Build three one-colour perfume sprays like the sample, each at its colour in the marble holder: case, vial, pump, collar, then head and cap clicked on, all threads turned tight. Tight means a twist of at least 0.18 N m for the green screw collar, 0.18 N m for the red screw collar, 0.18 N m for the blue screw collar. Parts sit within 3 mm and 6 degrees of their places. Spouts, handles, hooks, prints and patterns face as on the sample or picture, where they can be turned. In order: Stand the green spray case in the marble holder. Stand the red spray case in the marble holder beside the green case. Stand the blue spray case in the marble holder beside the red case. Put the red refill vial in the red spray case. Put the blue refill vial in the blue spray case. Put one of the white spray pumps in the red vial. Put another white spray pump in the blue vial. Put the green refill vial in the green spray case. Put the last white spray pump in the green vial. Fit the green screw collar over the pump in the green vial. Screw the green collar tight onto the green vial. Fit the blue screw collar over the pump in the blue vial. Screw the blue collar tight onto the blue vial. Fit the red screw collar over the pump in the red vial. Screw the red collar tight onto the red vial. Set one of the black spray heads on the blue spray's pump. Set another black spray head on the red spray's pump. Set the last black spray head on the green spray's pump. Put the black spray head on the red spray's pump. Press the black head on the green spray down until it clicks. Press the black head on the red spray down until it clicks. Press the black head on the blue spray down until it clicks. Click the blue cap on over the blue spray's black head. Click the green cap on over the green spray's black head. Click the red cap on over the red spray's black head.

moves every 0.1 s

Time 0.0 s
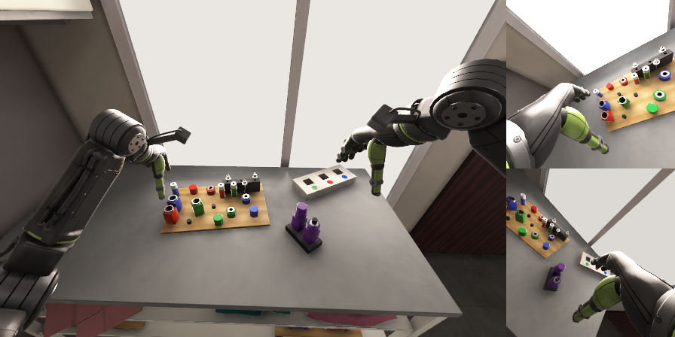C537 R556567342500600500476500597096t515488623i521606624m504606625r487607622l472604602e619559290 L438588360500600500525500403096t515512623i521394624m504394625r487393622l472396602e406584285 E486537

R499499499 L499499499
B499499503
B498498511
B497496522
B495493532
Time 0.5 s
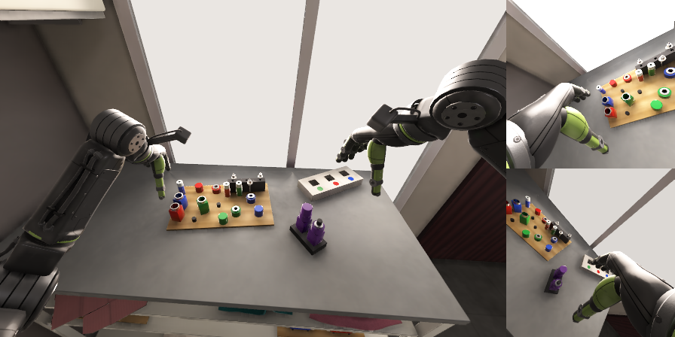C537 R556567342499600500476500597096t515488623i521606624m504606625r487607622l472604602e620559288 L438588360500600500525500403096t515512623i521394624m504394625r487393622l472396602e407584287 E486537

B493490541
B492489551
B491487559
B489486565
B489484571
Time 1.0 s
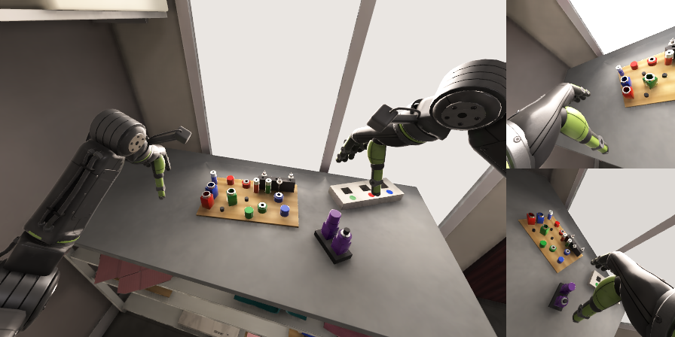C537 R556567342499600500476500597096t515488623i521606624m504606625r487607622l472604602e620559287 L438588360500600500525500403096t515512623i521394624m504394625r487393622l472396602e407584288 E486537

B489483575
B488483576
R500499499 B488483577
B488483577
B488483577
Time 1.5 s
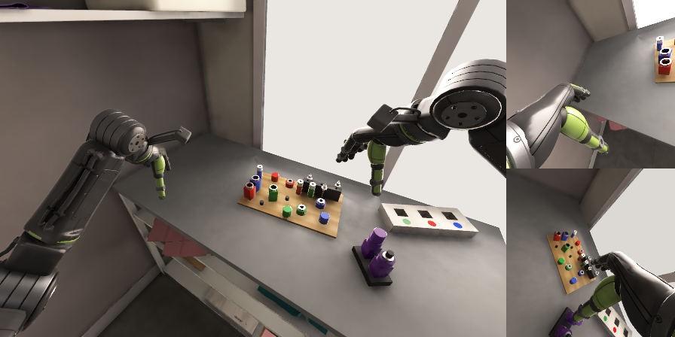C537 R556567342499600500476500597096t515488623i521606624m504606625r487607622l472604602e620559286 L437588360500600500525500403096t515512623i521394624m504394625r487393622l472396602e407584289 E486537

B489484573
B490486566
B490487560
B491488552
B493490544
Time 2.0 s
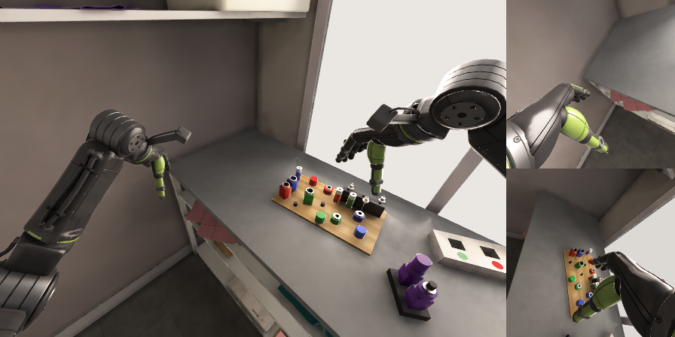C537 R555567342499600500476500597096t515488623i521606624m504606625r487607622l472604602e619559288 L437588360500600500525500403096t515512623i521394624m504394625r487393622l472396602e406584287 E486537

B495493534
B496495525
B497497514
hold
hold
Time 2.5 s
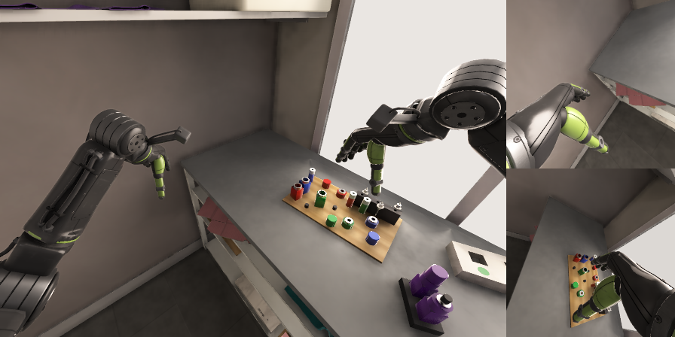C537 R555567342499600500476500597096t515488623i521606624m504606625r487607622l472604602e619559290 L437588360500600500525500403096t515512623i521394624m504394625r487393622l472396602e406584285 E486537

hold
hold
E495500
E475502
E443505
E409508
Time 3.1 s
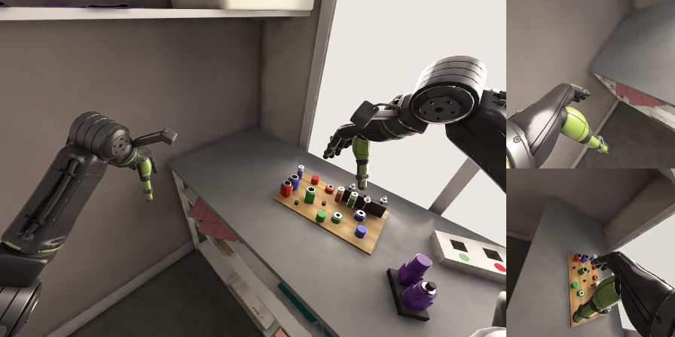C537 R545566347499600500467500594096t515488623i521606624m504606625r487607622l472604602e613559301 L426587354500600500534500406096t515512623i521394624m504394625r487393622l472396602e401584277 E481537

E384511
E372512
E377511
E399509
E433506
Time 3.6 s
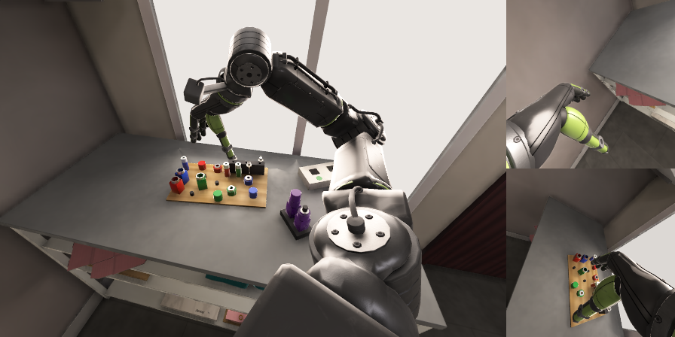C540 R468565353500600499417500556096t515488623i521606624m504606625r487607622l472604602e550558355 L368586287500600500583500444096t515512623i521394624m504394625r487393622l472396602e394583211 E444541

hold
hold
hold
hold
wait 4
Ri501500500r500487501l500497502
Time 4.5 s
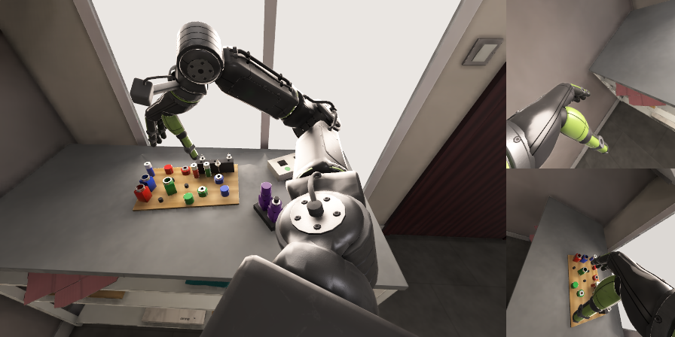C541 R454565348500600499411500546096t515488623i521606624m504606625r487607622l472604602e535558361 L362586271500600500589500455096t515512623i521394624m504394625r487393622l472396602e397583199 E437541

Ri502500500m501500500r500460494l502476507
Rm502500500r502439468l506444494
Ri502500500m502500500r503448451l507438465
Rr502474452l505460454
Rr501494473l502489463
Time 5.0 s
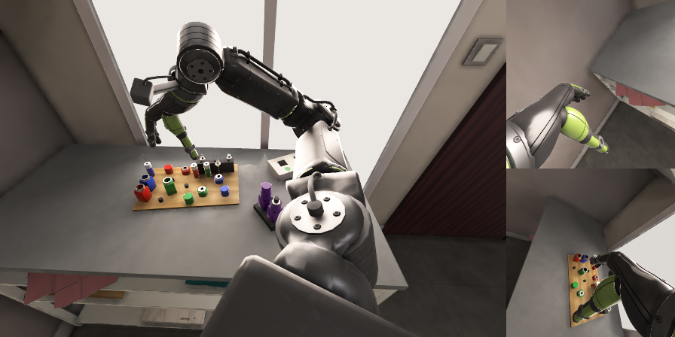C541 R454565348500600499411500546096t515488623i524605624m506606625r490540577l479538576e535558361 L362586271500600500589500455096t515512623i521394624m504394625r487393622l472396602e397583198 E437541

Rl500500487
Rt500502501i500497501m500498500r500500497l500501494
R499496500500503500500t500512501i500485501m500488500
R496493503500506500500
R491503509500513500500t500514501i500489500m500488500
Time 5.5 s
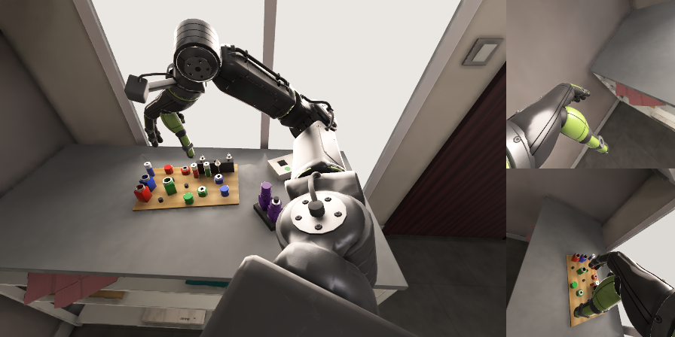C541 R453564349500600499413500550082t515497624i524593626m506597625r490540566l478539560e532558361 L362586271500600500589500455096t515512623i521394624m504394625r487393622l472396602e397583199 E437541

R487518514501522500500t500512500i500490500m500488500
R484528518501528500500t500513500i500489500m500488500
R481532521500531500500t500512500i500489500m500488500
R480534522500533500500t500511500i500490500m500488500e473511500
R479535522501534500500i500496499m500496499r500500499e473505500
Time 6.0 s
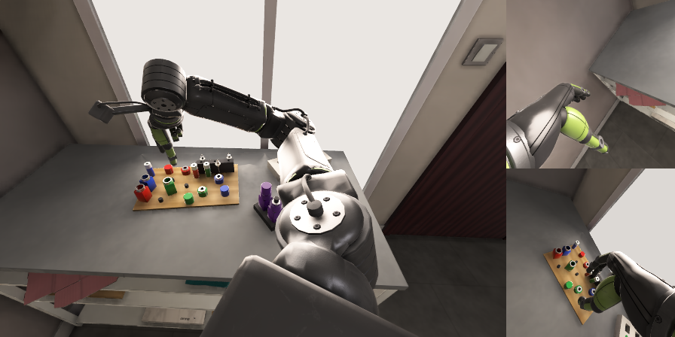C541 R443580360500600498450502587049t515515625i524578626m506580625r490540566l478539559e521564362 L362586271500600500589500455096t515512623i521394624m504394625r487393622l472396602e397582198 E437541

R480534522501533501500t500498500i500498500m500499500r500501500e470504498
R480534522501533500500t500500499i500498500m500499500e468504497
R480534522501533500500t501521495i499488498m500488497r500500499l501501499e465504495
R480534522501533500500t500502500i500499500m500498500r500499500l501500500e465502494
R480534523501533500500t501521496i499490498m500490498r500500498l501500499
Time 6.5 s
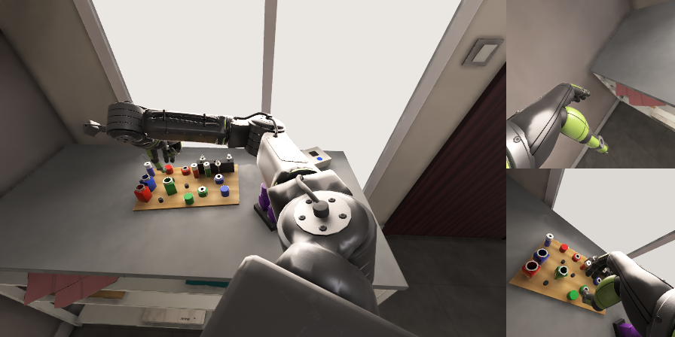C541 R432599373500600499512501599026t516528622i523568624m506571624r490540565l479539559e503566360 L362586271500600500589500455096t515512623i521394624m504394625r487393622l472396602e397583198 E437541

R480533523501533501500t499491502i500506501m500504502r500500501l500500501
R482533520501530501500
R484532517501526500500i501507501
R490527510501517500500
R496520504501508501500
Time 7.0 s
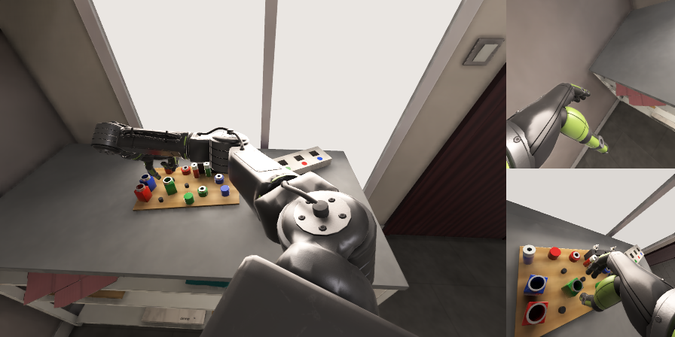C541 R423616383501600500557500582039t515520624i524574625m506574625r490540566l479539560e484572351 L363586271500600500589500455096t515512623i521394624m504394625r487393622l472396602e398582198 E437541

R500511501
hold
R500499498500500500500
hold
hold
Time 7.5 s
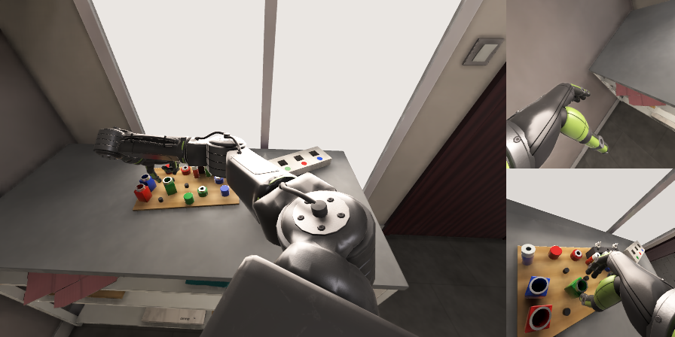C541 R423620384500600500561500579040t515519624i524574625m506574625r490540566l479539560e483574350 L363586271500600500589500455096t515512623i521394624m504394625r487393622l472396602e398582198 E437541

hold
R501499499
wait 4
R501498498
R501497498
R501497498
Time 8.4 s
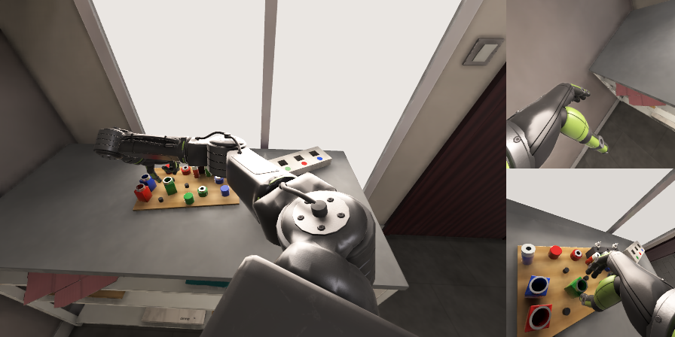C541 R423620384500600500561500579040t515519624i524574625m506574625r490540566l479539560e483574350 L363586271500600500589500455096t515512623i521394624m504394625r487393622l472396602e398582199 E437541

hold
hold
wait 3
R499505500
R498511500
R499513500
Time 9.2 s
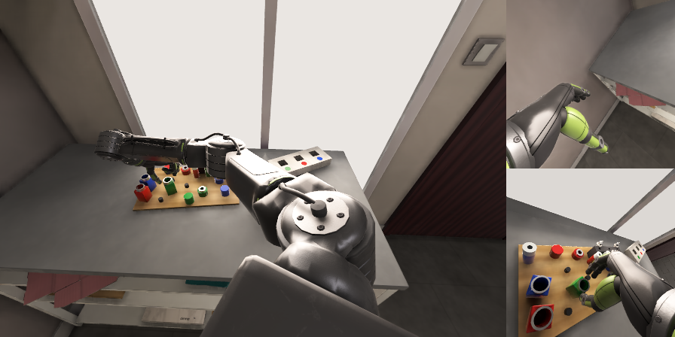C541 R422623384500600500561500579040t515519624i524574625m506574625r490540566l479539560e482575349 L363586271500600500589500455096t515512623i521394624m504394625r487393622l472396602e398582199 E437541

R500511500500500500500
R501506499
hold
hold
hold
Rt500506500i500495500m500495500
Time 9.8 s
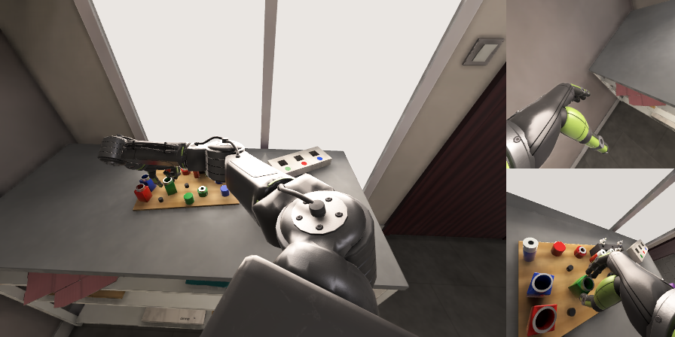C541 R422626384500600500561500579040t515519624i524574625m506574625r490540566l479539560e482576349 L363586271500600500589500455096t515512623i521394624m504394625r487393622l472396602e398582199 E437541

hold
Ri500495500m500495500
Rt500505500i500495500m500495500
Ri500495500m500495500
Rt501500500i500495500m500495500
